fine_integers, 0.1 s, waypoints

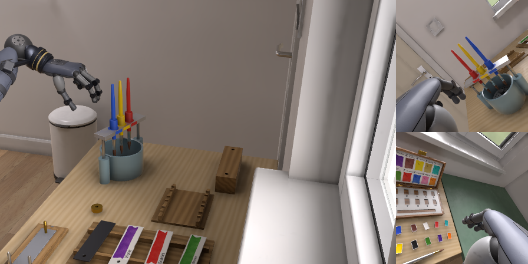R 437 61 1019, 0 0 -100, 100 0 0, 96, tips 15 -12 123, 21 106 124, 4 106 125, -13 107 122, -28 104 102. L -106 597 912, 31 34 -89, -68 -57 -46, 60, tips 15 -9 124, 23 -84 125, 6 -85 125, -10 -41 66, -21 -39 60. Base. Camera 1062 119 1411, -73 54 -42, 58 82 4
43697,6114,101909,-22214,-22214,6,9600,1495,-1204,12306,2111,10564,12424,395,10632,12533,-1255,10668,12163,-2816,10435,10223,-10636,59705,91194,-24386,11114,-2012,6005,1520,-915,12426,2342,-8382,12505,632,-8458,12485,-995,-4070,6579,-2115,-3865,5982,0,0,0

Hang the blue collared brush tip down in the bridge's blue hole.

done
